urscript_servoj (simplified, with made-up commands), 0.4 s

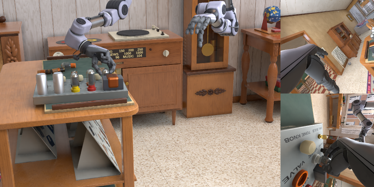R joints 43 -1 45 57 -92 -161, 614 -73 97, 51 60 -62, -79 61 -5, 25, tips 13 26 124, 22 66 125, 5 66 125, -12 43 55, -28 40 50. L joints -17 3 135 0 -44 0, 456 282 250, 59 4 -80, -80 5 -59, 96, tips 15 12 123, 26 -105 124, 5 -106 125, -16 -106 122, -40 -102 103. Torso joints 609. Base. Camera 2042 996 573, -81 -50 -31, -52 85 -2
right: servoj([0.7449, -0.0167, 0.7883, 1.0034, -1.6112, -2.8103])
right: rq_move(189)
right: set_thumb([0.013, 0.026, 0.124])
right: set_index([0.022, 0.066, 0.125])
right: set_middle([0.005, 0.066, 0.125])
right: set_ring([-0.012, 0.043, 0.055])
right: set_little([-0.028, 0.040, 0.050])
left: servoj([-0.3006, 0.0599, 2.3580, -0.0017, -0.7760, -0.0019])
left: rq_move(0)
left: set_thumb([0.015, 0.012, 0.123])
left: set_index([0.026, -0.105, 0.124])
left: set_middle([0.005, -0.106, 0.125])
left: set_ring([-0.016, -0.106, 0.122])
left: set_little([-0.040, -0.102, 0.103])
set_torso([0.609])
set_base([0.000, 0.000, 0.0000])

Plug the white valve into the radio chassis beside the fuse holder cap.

right: servoj([0.7484, -0.0201, 0.8028, 0.9916, -1.6192, -2.7932])
right: rq_move(228)
right: set_thumb([0.020, 0.066, 0.107])
right: set_index([0.020, 0.046, 0.118])
right: set_middle([0.005, 0.047, 0.117])
right: set_little([-0.027, 0.040, 0.051])
left: servoj([-0.2991, 0.0595, 2.3584, -0.0016, -0.7773, -0.0025])
set_base([0.000, 0.000, -0.0001])
